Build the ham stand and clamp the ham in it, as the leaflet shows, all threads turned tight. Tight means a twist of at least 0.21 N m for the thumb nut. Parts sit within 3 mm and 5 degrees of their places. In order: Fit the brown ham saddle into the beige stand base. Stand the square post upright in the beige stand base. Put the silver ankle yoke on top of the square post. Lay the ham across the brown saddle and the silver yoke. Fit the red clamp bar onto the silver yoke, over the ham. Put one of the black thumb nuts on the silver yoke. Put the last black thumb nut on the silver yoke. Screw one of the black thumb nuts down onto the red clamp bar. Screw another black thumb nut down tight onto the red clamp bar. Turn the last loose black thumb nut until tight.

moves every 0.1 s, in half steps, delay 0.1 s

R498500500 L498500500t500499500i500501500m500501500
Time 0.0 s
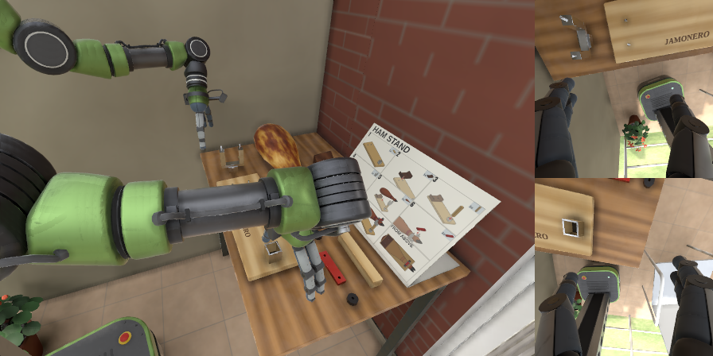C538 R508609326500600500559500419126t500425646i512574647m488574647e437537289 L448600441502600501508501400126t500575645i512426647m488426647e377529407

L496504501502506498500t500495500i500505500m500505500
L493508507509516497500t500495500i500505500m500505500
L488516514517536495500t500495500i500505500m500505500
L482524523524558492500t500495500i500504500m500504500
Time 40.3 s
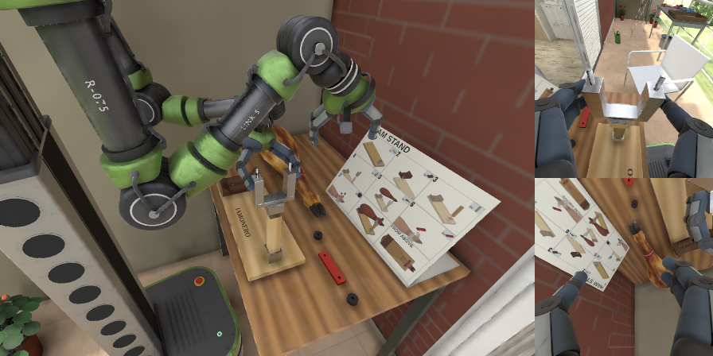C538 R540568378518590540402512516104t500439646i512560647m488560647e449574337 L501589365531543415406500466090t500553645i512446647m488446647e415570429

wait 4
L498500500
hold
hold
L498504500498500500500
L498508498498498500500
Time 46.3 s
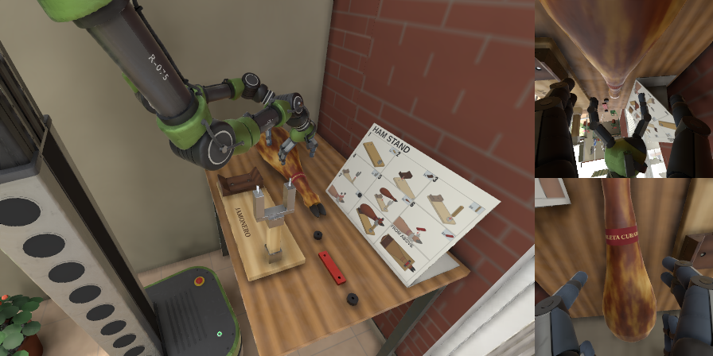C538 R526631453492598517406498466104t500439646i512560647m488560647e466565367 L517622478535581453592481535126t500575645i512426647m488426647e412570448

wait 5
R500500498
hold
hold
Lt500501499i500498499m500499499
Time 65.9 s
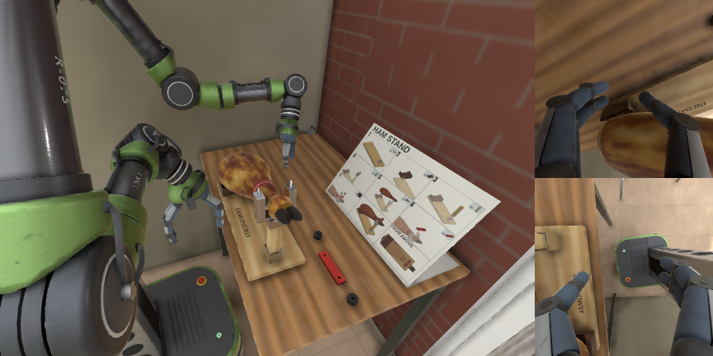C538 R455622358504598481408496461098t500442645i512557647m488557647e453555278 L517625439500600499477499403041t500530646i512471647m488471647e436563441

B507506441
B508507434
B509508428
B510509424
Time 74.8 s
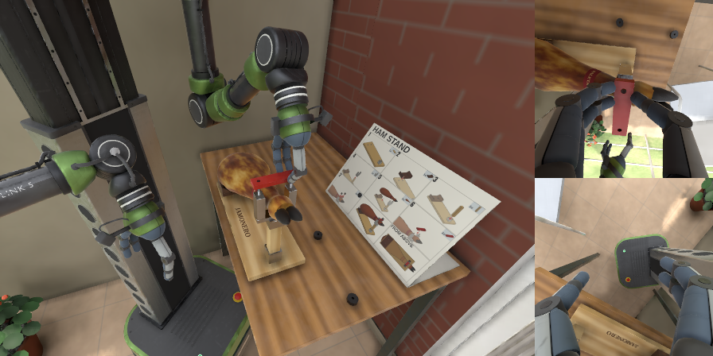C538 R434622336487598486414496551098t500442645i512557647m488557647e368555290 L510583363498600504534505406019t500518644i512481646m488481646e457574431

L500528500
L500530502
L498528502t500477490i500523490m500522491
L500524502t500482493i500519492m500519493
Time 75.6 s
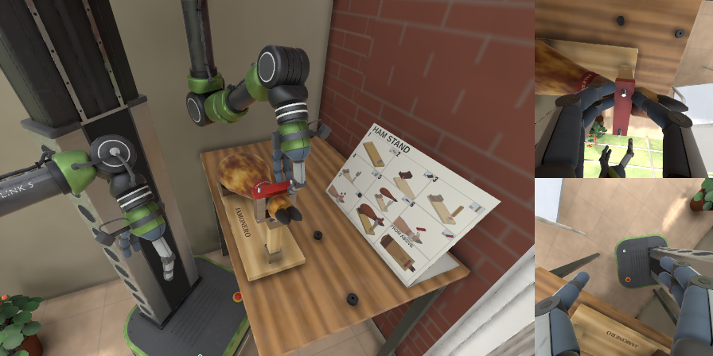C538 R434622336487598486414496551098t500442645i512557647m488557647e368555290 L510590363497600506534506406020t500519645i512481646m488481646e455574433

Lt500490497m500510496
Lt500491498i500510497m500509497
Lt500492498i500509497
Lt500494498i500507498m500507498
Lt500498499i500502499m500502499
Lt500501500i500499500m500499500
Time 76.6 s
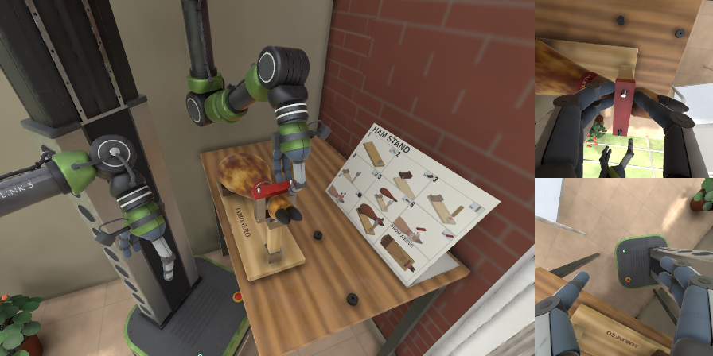C538 R434622336487598486414496551098t500442645i512557647m488557647e368555290 L510590363497600506534506406026t500522645i512479646m488479646e455574434

L514458498498502500500t500507500i500493500
L533442495498504500500t500504500i500496500m500496500
L564442494498508500500t500502500i500498500m500498500
L592460495498510500500
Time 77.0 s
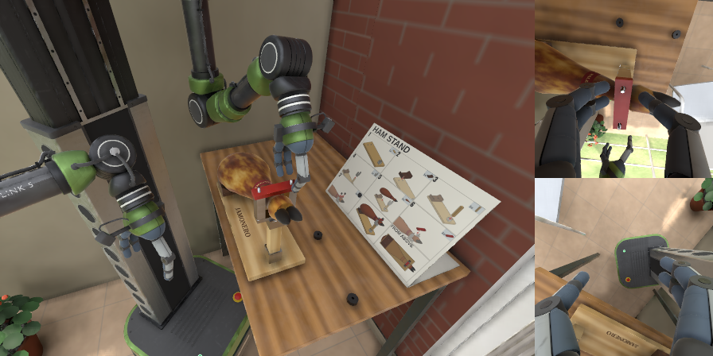C538 R434622336487598486414496551098t500442645i512557647m488557647e368555290 L512584363497600505534506406040t500530645i512472646m488472646e458574430

L609504505498512500500
L611548516498514500500
L596592530498514498500
L577620539496514497500
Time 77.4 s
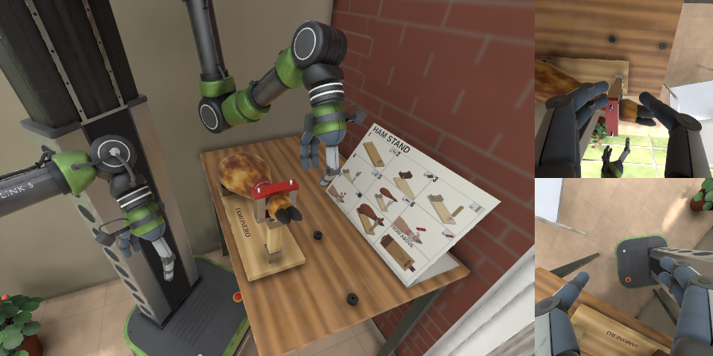C538 R434622335487598486414496551098t500442645i512557647m488557647e368555290 L527582362497600504528505404042t500530645i512471646m488471646e468573422

L553640545496514497500
L537650549496516497500
L522656552496516497500
L514656553496516497500
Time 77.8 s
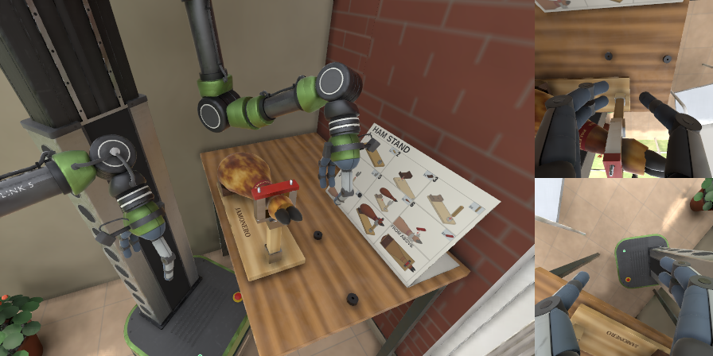C538 R434622336487598486414496551098t500442645i512557647m488557647e368555290 L538602368498600503520503402042t500530645i512471646m488471646e465574426

L505658554496514497500
L497656554496514497500
L494650552496514497500
L490640549498512498500
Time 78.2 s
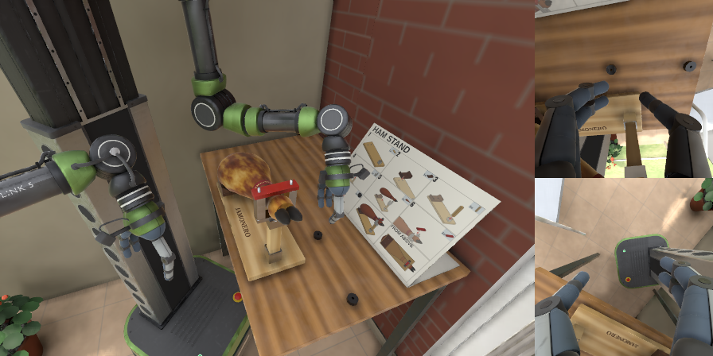C538 R434622336487598486414496551098t500442645i512557647m488557647e368555290 L540626377499600501511501401042t500530645i512471646m488471646e460574429

L490614539498510498500
L492584527
L493550515498504498500
hold
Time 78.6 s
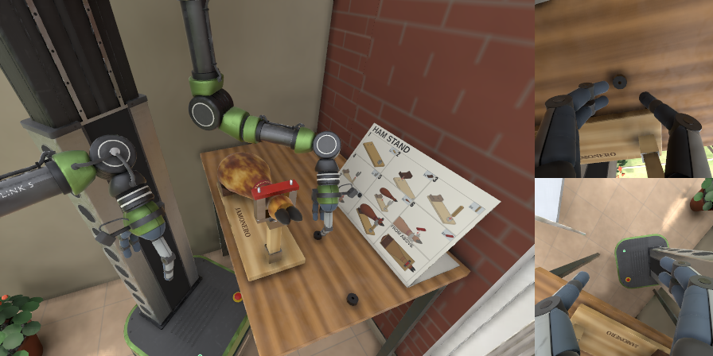C538 R434622336487598486414496551098t500442645i512557647m488557647e368555290 L538646383499600500505500400042t500530645i512471646m488471646e458574429

L499510504
hold
hold
hold
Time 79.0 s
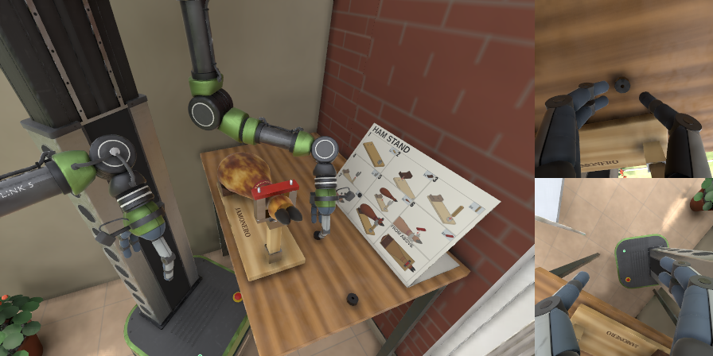C538 R434622336487598486414496551098t500442645i512557647m488557647e368555290 L538649384500600500505500400042t500530645i512471646m488471646e458574430

L498512500
L498524500
L498542500502502500500
L500550500t500497500i500503500m500503500
L500548500t500489500i500511500m500511500
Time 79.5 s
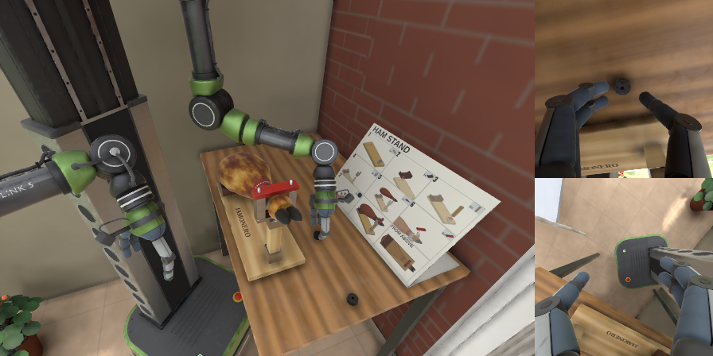C538 R434622336487598486414496551098t500442645i512557647m488557647e368555290 L538652384500600500504500400042t500530645i512471646m488471646e459574429

L500536500500500500500t500489500
L500522502t500497500i500502500m500502500
Lt500487495i500510497m500510497
Lt500497500i500502500m500502500
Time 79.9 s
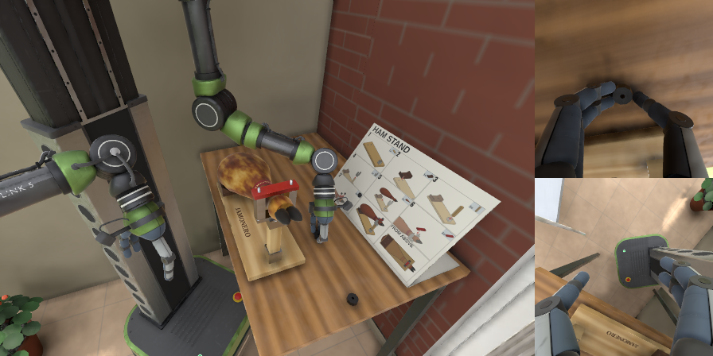C538 R434622336487598486414496551098t500442645i512557647m488557647e368555290 L538658384500600501504501400024t500521645i512480646m488480646e461574429

L500502500t500487496i500510497m500510497
Lt500479490i500518493m500517493
L500500500t500476487i500521491m500520492
L500490500t500479490i500519492m500518493
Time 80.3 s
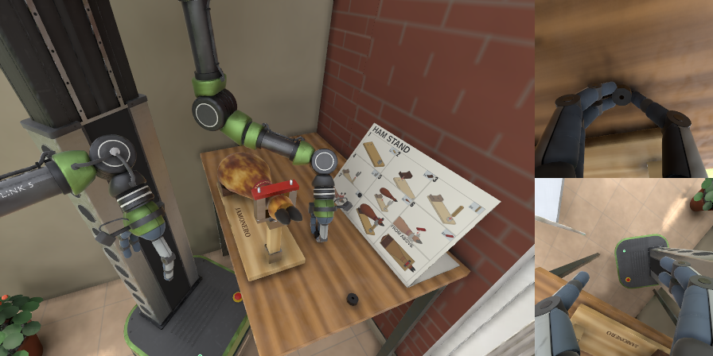C538 R434622336487598486414496551098t500442645i512557647m488557647e368555290 L538658384500600500504500400017t500516644i512482646m488483645e461574428

L500474500t500482492i500519493m500517494
L498442498502498502500t500483493
L497410495503496505500i500518493
L495376491505494509500t500483493i500517494m500516494
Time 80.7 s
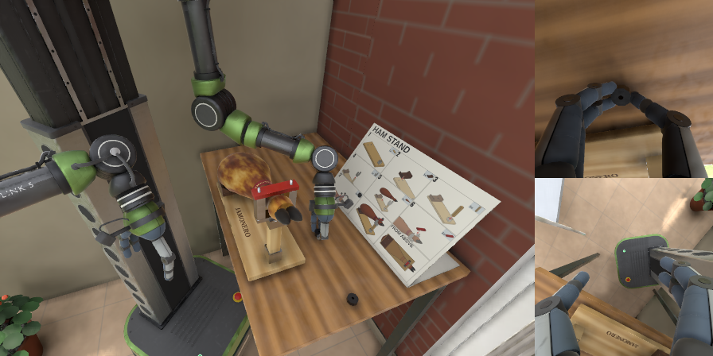C538 R434622336487598486414496551098t500442645i512557647m488557647e368555290 L538654384500600501504501400016t500515643i512482646m488483645e460574429

L496352489506494511500t500484493i500516494m500515495
L494338485508494511500m500514495
L491332482508494511500t500485494i500515495
L485330477508494511500t500486494m500513495
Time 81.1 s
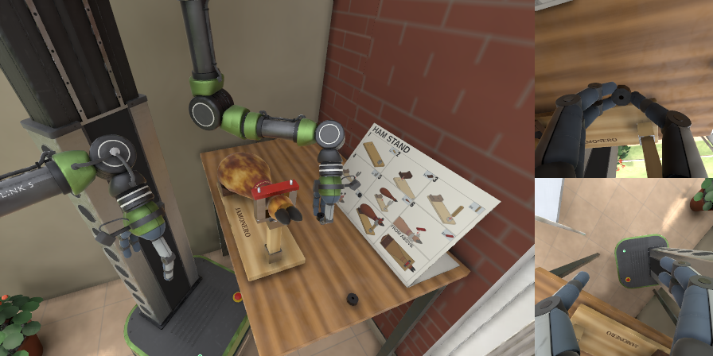C538 R434622336487598486414496551098t500442645i512557647m488557647e368555290 L538633382495600503507504400016t500516643i512482646m488483646e459574429

L480332474507494509500t500486495i500514495
L470334471505496507500t500487495
L463338468503496505500m500512496
L448346459502496502500t500487495i500513495
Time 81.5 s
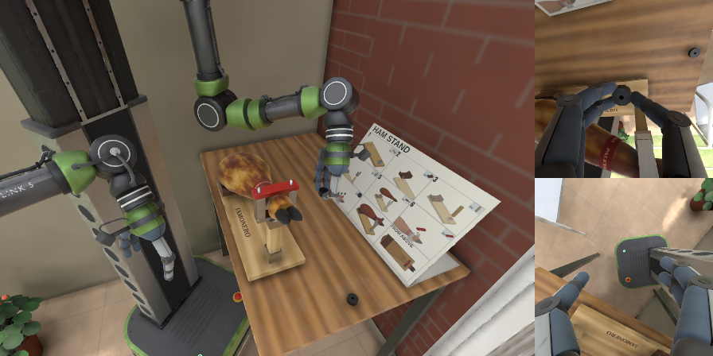C538 R434622336487598486414496551098t500442645i512557647m488557647e368555290 L535606378491599507510508401016t500516644i512482646m488483646e463574427

L433356453500494498500t500488495m500511496
L410376445499492496500
L391400438499490494500t500488496i500512496
L371436434497488491500
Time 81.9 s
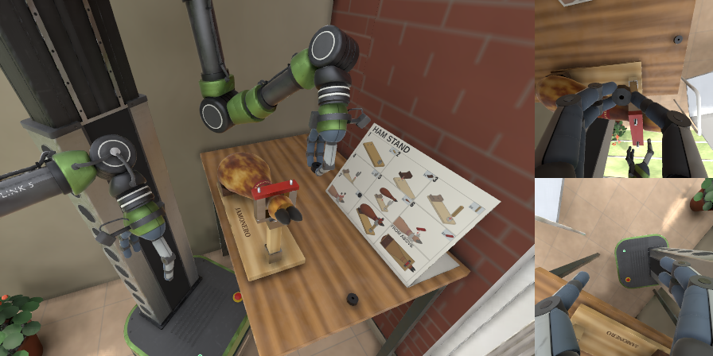C538 R434622336486598486414496551098t500442645i512557647m488557647e368555290 L525582371491599507513508401017t500516644i512482646m488483646e468573424

L361470433495488491500
L368506442493488491500
L386530451493490491500
L420542469t500489496i500511496m500509497
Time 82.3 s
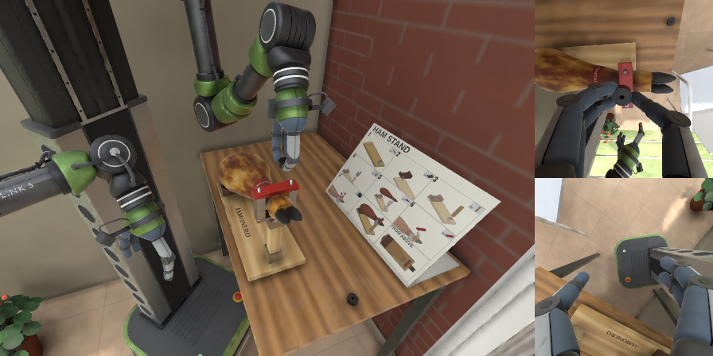C538 R434622335487598486414496551098t500442645i512557647m488557647e368555290 L505575361496600505520506402017t500517644i512482646m488483646e462574426

L452540482
L477528492498498500500i500510496
L490516496t500490496
hold
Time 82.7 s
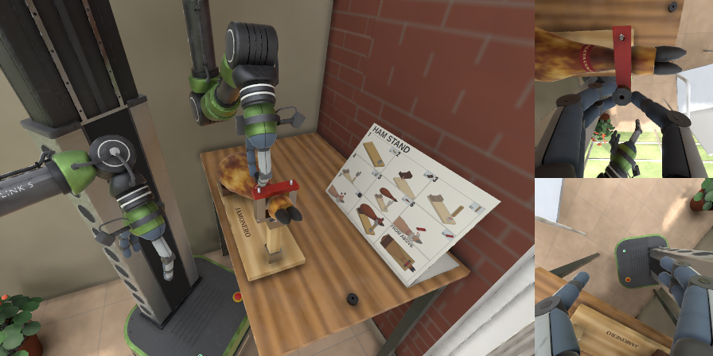C538 R434622336487598486414496551098t500442645i512557647m488557647e368555290 L494580357499600503523504403017t500517644i512482646m488483646e457574434

hold
hold
L500506500t500488496i500511497m500510497
L500508500
L500514500
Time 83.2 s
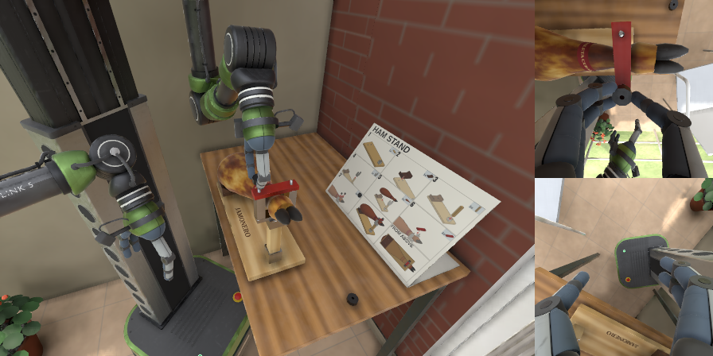C538 R434622336487598486414496551098t500442645i512557647m488557647e368555290 L494581357499600503523503403017t500517644i512483646m488483646e456574434

L498518500
L498522502t500490496i500510496m500508497
L498522502t500491497i500509497
L500518502t500492497m500507498
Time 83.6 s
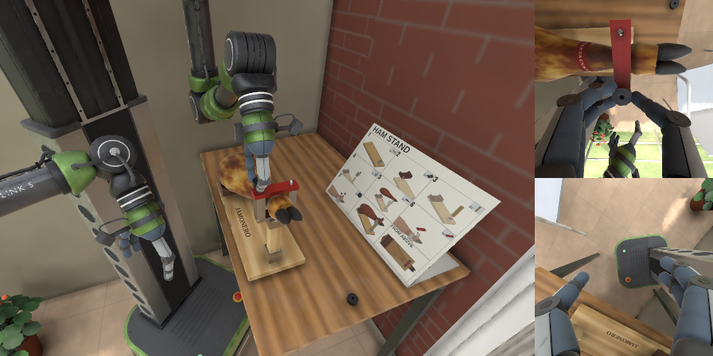C538 R434622336487598486414496551098t500442645i512557647m488557647e368555290 L494583356499600503523503403017t500517644i512482646m488483646e455573436

L500514502498502500500i500508497
L500510500498512502500
L500506500498526502500m500506498
L498506500500558502500m500507498
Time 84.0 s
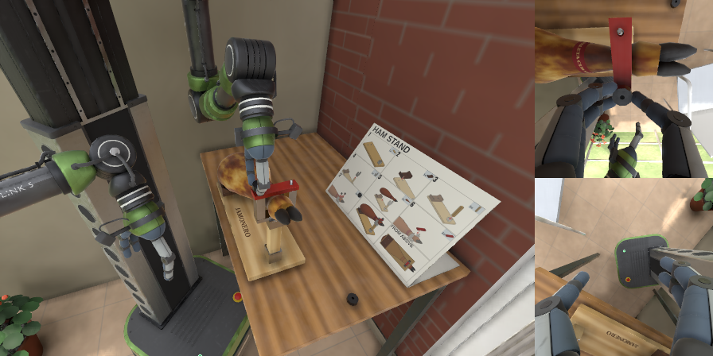C538 R434622336487598486414496551098t500442645i512557647m488557647e368555290 L494585357499600503521503402017t500517644i512483646m488483646e455573437

L498504502500588502500
L498504502499610504500t500490496i500509497m500507497
L500504502497618504500
L500504502497600504500t500489496m500507497
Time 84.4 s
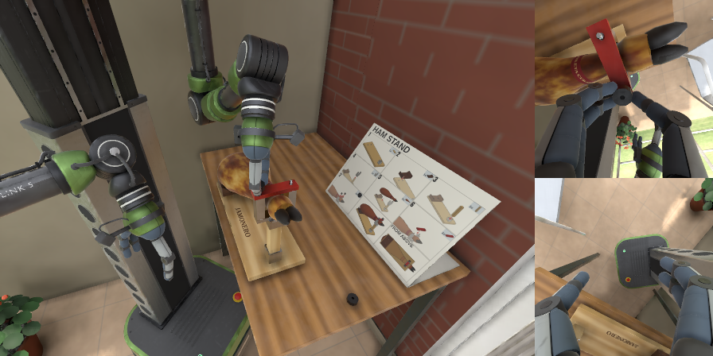C538 R434622336487598486414496551098t500442645i512557647m488557647e368555290 L493585357499600504484503401017t500518644i512483646m488484646e456574434

L500504502498574502500t500488495i500510496m500509497
L500504502498542502500t500486495i500512496m500510497
L500504500500522502500
Lt500485494m500511496
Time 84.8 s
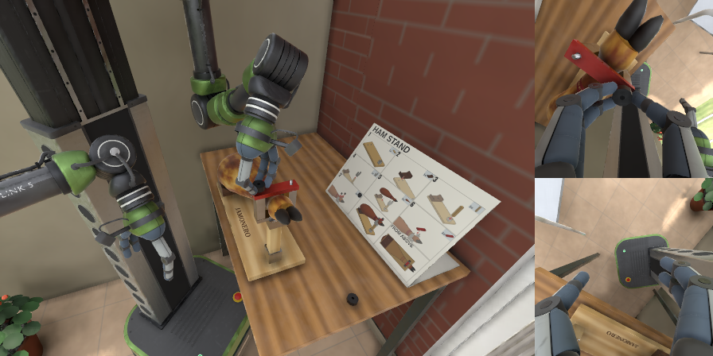C538 R434622336487598486414496551098t500442645i512557647m488557647e368555290 L493586357499600503442502419017t500517644i512483645m488483645e459574429

hold
hold
Lt500486495
Lt500489496i500509497m500508498
Lt500496499i500503499m500503499
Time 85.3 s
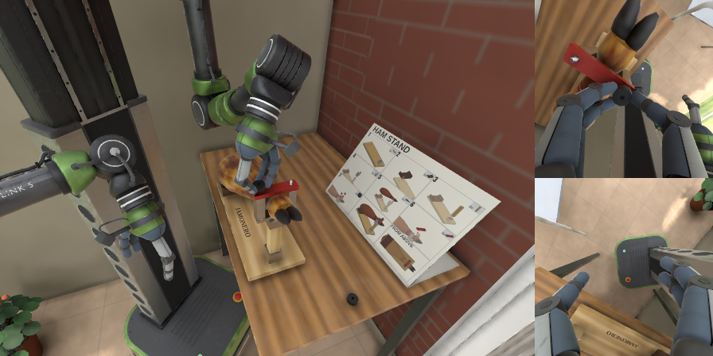C538 R434622336487598486414496551098t500442645i512557647m488557647e368555290 L493585357499600503439502421019t500518644i512482646m488482645e460574428

Lt500501500i500499500m500499500
Lt500502500i500498500m500498500
L500502502t500503500i500497500m500497500
L500492502t500504500i500496500m500496500
L502480498496502497500t500509501i500490501m500490501
L512462490489504490500t500509501i500492501
L526452476479510482500
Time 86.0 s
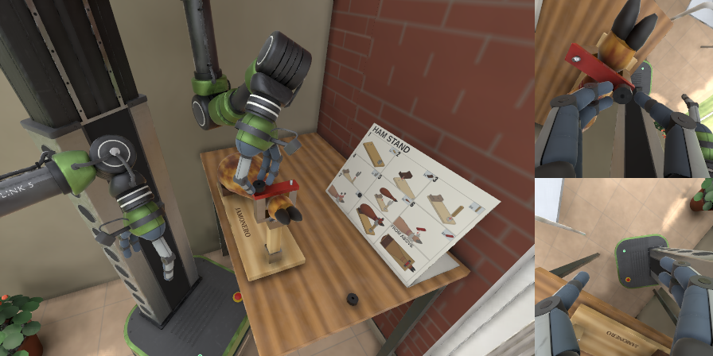C538 R434622336487598486414496551098t500442645i512557647m488557647e368555290 L494584357499600503438501421033t500525645i512475646m488475646e460574427

L552456454464522472500
L576472433453536462500
L595496414448552457500
L605520402448564457500
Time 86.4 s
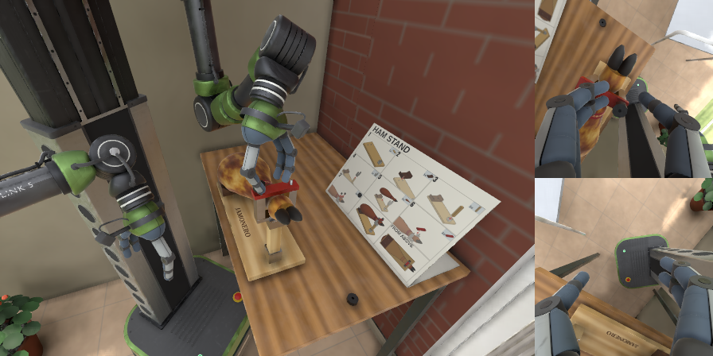C538 R434622336487598486414496551098t500442645i512557647m488557647e368555290 L502577349513598483429497430041t500529645i512472647m488472646e462574425

L608538396447572463500
L608554394448576469500
L602566393445576477500
L596578396444572483500
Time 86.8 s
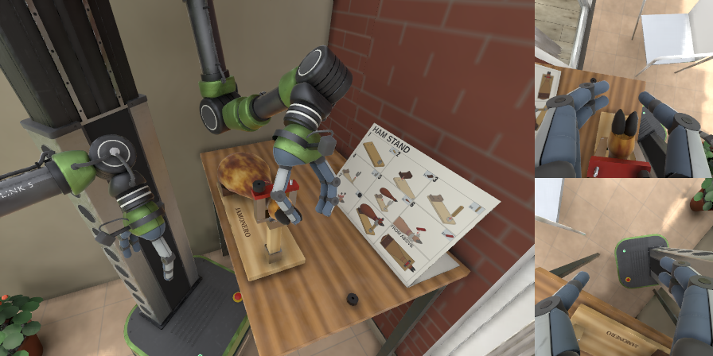C538 R434622336487598486414496551098t500442645i512557647m488557647e368555290 L519583331517585450407497463041t500530645i512472647m488471646e468573420

L578588405443562487500
L562592417447550489500
L539584437457536493500
L521568457468524495500
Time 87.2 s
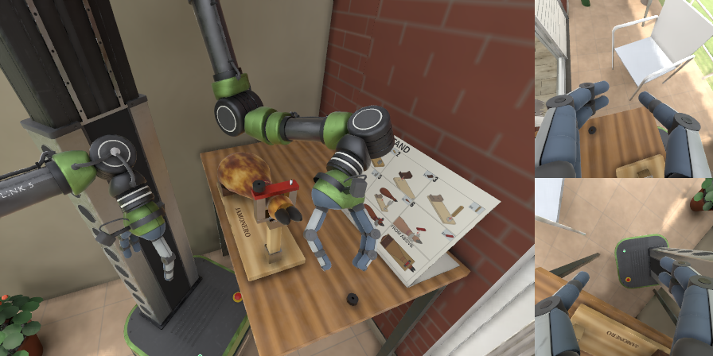C538 R434622335487598486414496551098t500442645i512557647m488557647e368555290 L531596315501566425400498497041t500530645i512472647m488471646e480570412

L508542477
L502522490492506497500
hold
hold
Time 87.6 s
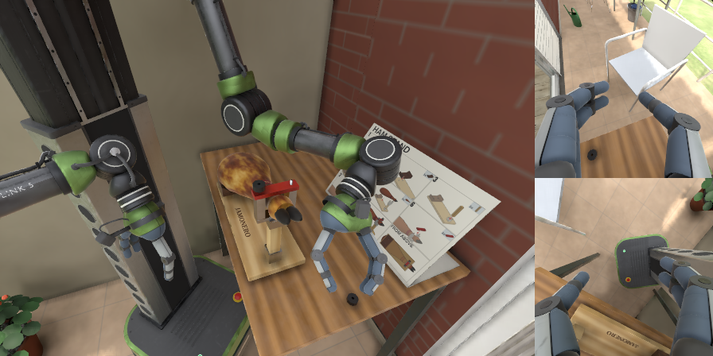C538 R434622335487598486414496551098t500442645i512557647m488557647e368555290 L533602311495558418400500505041t500530645i512472647m488471646e485568409

hold
L500502502
L500500502
R500492502e500490500 L500492502e500490500
R500476502e500474500 L500476502e500474500
R500456502e500456500 L500456502e500458500
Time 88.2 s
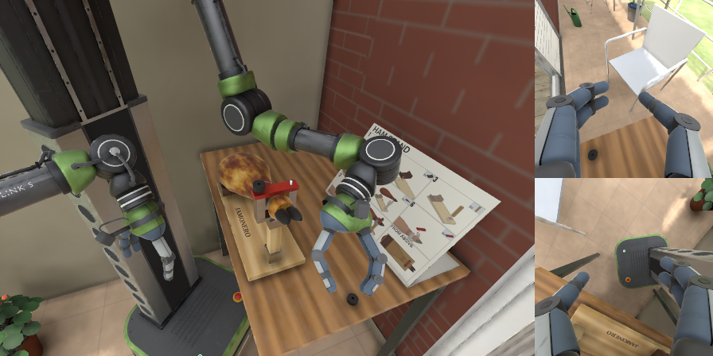C538 R434621336487598486414496551098t500442645i512557647m488557647e368554290 L533602311496558418400500505041t500530645i512472647m488471646e485568409

R498440502e498446498 L500440502e500448500
R498436500e498442498 L498434502e500444500
R498436500e498442500 L498436502e500444500
R500442500e500444500 L498442500e500444500
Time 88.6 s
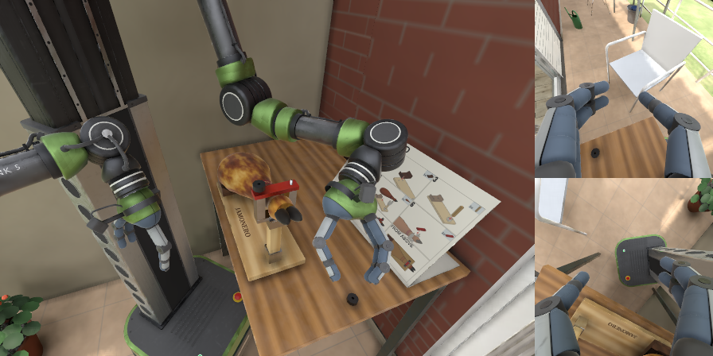C538 R434612336487598486414496551098t500442645i512557647m488557647e368547290 L533593311496558418400500505041t500530645i512472647m488471646e485560409

R500448502e500444500 L498450500e500444500
R500462502e502446500 L500460500e500444500
hold
hold
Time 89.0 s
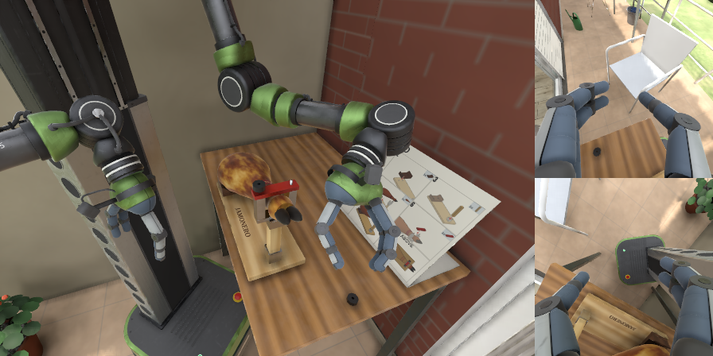C538 R434604336487598486414496551098t500442645i512557647m488557647e368538290 L533585311496558418400500505041t500530645i512472647m488471646e485552409

hold
L500500502
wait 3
B499499505
B498498512
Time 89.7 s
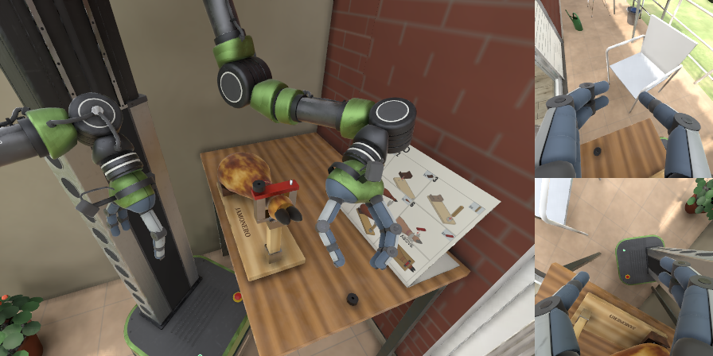C538 R434603336487598486414496551098t500442645i512557647m488557647e368536290 L533584311496558418400500505041t500530645i512472647m488471646e485549409

B496496521
B494494528
B493492535
B492491542
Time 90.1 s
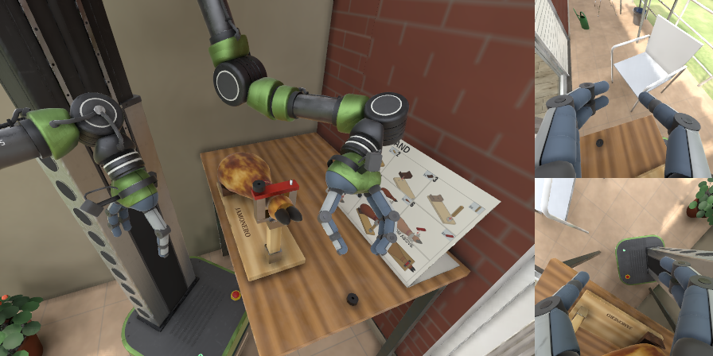C538 R435603336487598485411496545098t500442645i512557647m488557647e372536287 L535584318501558418400500499041t500530645i512472647m488471646e482549412

B491490549
B490489556
B489488561
B488486567
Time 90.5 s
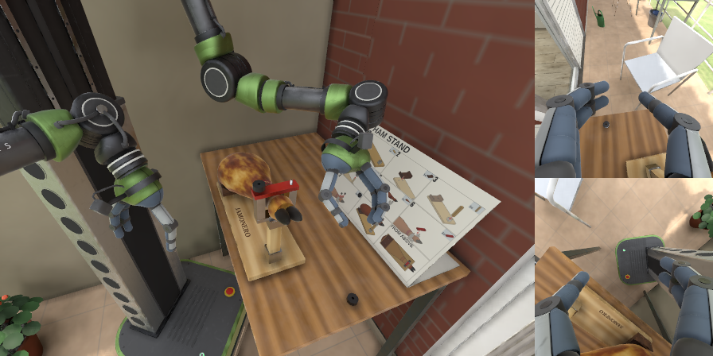C538 R437603337490598483405496532098t500442645i512557647m488557647e381536280 L539584334513558419401500484041t500530645i512472647m488471646e473549419

B487485571
B486484576
B486484579
B486483582
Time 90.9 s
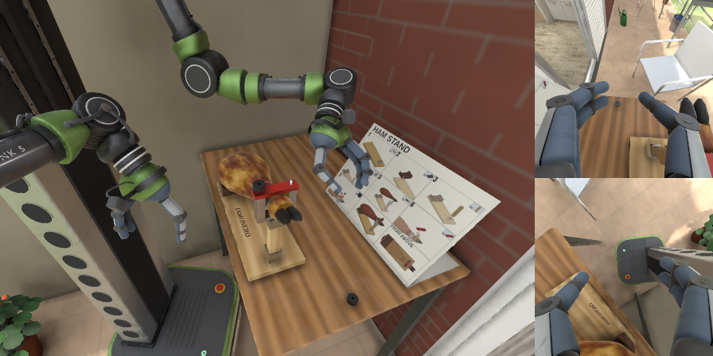C538 R440603340494598481401496511098t500442645i512557647m488557647e397536272 L540584359530558424407500463041t500530645i512472647m488471646e458549427

B485482584
B484482586
B485482586
B485482586
